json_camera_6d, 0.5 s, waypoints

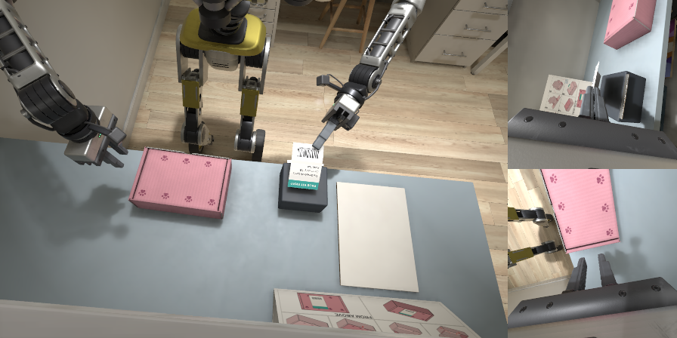R -307 -27 649, 12 41 91, -13 91 -39, 22. L 157 -60 699, -58 81 -9, -2 9 100, 0. Base. Camera 1586, 5 -39 -92
{"right": {"position": [-0.307, -0.027, 0.649], "rotation": [0.985, 0.068, -0.158, -0.126, 0.912, -0.391], "gripper": 0.022}, "left": {"position": [0.157, -0.060, 0.699], "rotation": [-0.811, -0.584, 0.036, -0.022, 0.092, 0.996], "gripper": 0.000}, "base": [0.000, 0.000, 0.000]}

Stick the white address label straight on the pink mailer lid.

{"right": {"position": [-0.308, -0.026, 0.649], "rotation": [0.985, 0.068, -0.159, -0.126, 0.912, -0.391], "gripper": 0.022}, "left": {"position": [0.068, -0.055, 0.659], "rotation": [-0.808, -0.588, 0.033, -0.024, 0.089, 0.996], "gripper": 0.000}, "base": [0.000, 0.000, 0.000]}
